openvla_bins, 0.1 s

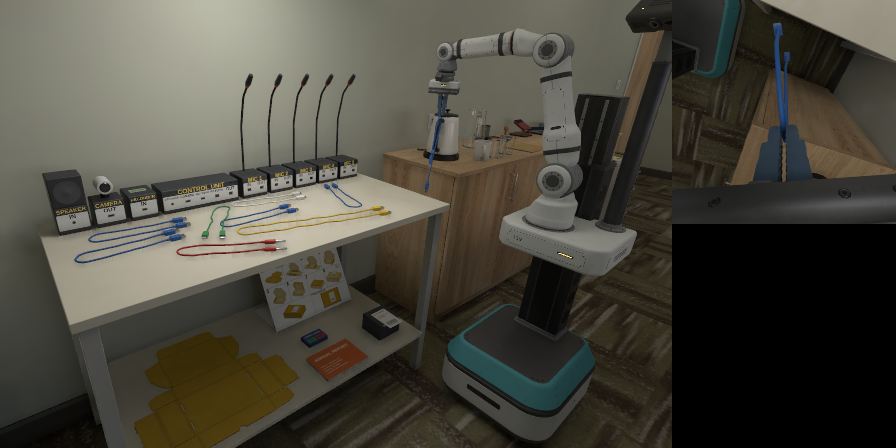R 422 -448 1598, 0 88 47, -91 -19 37, 4. Base. Camera 1301, 3 -92 -38

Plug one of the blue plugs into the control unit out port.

127 112 120 128 136 132 0 128 128 128
